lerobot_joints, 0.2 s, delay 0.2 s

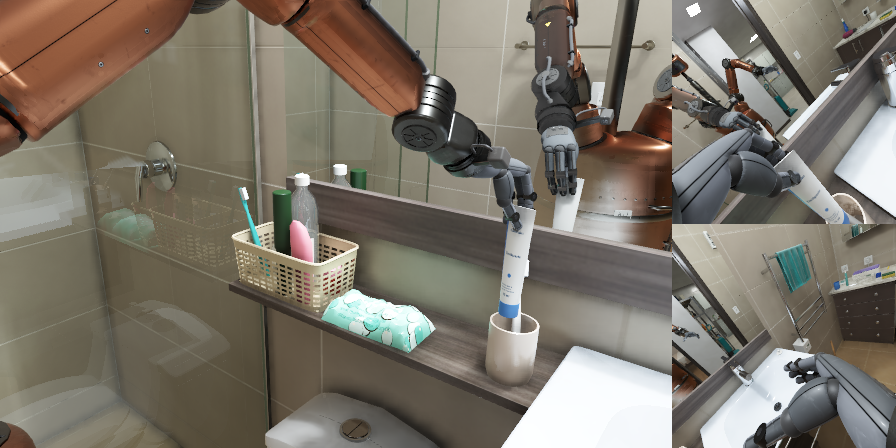R joints 0 19 -6 123 -57 -29 107, 533 -95 364, 29 90 -34, 90 -38 -22, 81, tips 13 -10 103, 18 89 104, 3 90 105, -11 90 102. L joints 23 38 -8 81 -75 -1 75, 624 472 251, 31 -6 -95, -82 -52 -24, 1, tips 13 -33 105, 18 -47 105, 3 -46 105, -11 -41 102. Torso joints 230. Camera 301 -182 474, 10 94 -32, 99 -10 0
{"right_j1.pos": -0.5, "right_j2.pos": 19.3, "right_j3.pos": -5.6, "right_j4.pos": 123.2, "right_j5.pos": -56.6, "right_j6.pos": -28.8, "right_j7.pos": 107.3, "right_grip.pos": 100, "right_thumb_x.pos": 12.5, "right_thumb_y.pos": -10.3, "right_thumb_z.pos": 103.3, "right_index_x.pos": 17.8, "right_index_y.pos": 89.0, "right_index_z.pos": 104.3, "right_middle_x.pos": 3.3, "right_middle_y.pos": 89.6, "right_middle_z.pos": 105.3, "right_ring_x.pos": -10.6, "right_ring_y.pos": 89.9, "right_ring_z.pos": 102.2, "left_j1.pos": 23.3, "left_j2.pos": 38.3, "left_j3.pos": -8.4, "left_j4.pos": 81.4, "left_j5.pos": -75.0, "left_j6.pos": -1.2, "left_j7.pos": 74.6, "left_grip.pos": 2, "left_thumb_x.pos": 12.5, "left_thumb_y.pos": -32.7, "left_thumb_z.pos": 104.7, "left_index_x.pos": 18.1, "left_index_y.pos": -47.0, "left_index_z.pos": 105.1, "left_middle_x.pos": 3.4, "left_middle_y.pos": -46.1, "left_middle_z.pos": 105.1, "left_ring_x.pos": -10.8, "left_ring_y.pos": -41.3, "left_ring_z.pos": 102.0, "t1.pos": 229.5}

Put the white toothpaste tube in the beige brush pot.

{"right_j1.pos": -0.6, "right_j2.pos": 19.3, "right_j3.pos": -5.6, "right_j4.pos": 123.4, "right_j5.pos": -56.3, "right_j6.pos": -28.9, "right_j7.pos": 106.9, "right_grip.pos": 100, "right_thumb_x.pos": 12.5, "right_thumb_y.pos": -10.3, "right_thumb_z.pos": 103.3, "right_index_x.pos": 17.8, "right_index_y.pos": 89.0, "right_index_z.pos": 104.3, "right_middle_x.pos": 3.3, "right_middle_y.pos": 89.6, "right_middle_z.pos": 105.3, "right_ring_x.pos": -10.6, "right_ring_y.pos": 89.9, "right_ring_z.pos": 102.2, "left_j1.pos": 17.7, "left_j2.pos": 44.4, "left_j3.pos": -20.8, "left_j4.pos": 80.6, "left_j5.pos": -65.2, "left_j6.pos": -9.1, "left_j7.pos": 71.4, "left_grip.pos": 0, "left_thumb_x.pos": 11.9, "left_thumb_y.pos": -45.8, "left_thumb_z.pos": 99.7, "left_index_x.pos": 17.0, "left_index_y.pos": -39.7, "left_index_z.pos": 102.4, "left_middle_x.pos": 3.7, "left_middle_y.pos": -43.3, "left_middle_z.pos": 104.0, "left_ring_x.pos": -10.5, "left_ring_y.pos": -39.9, "left_ring_z.pos": 101.4, "t1.pos": 231.0}
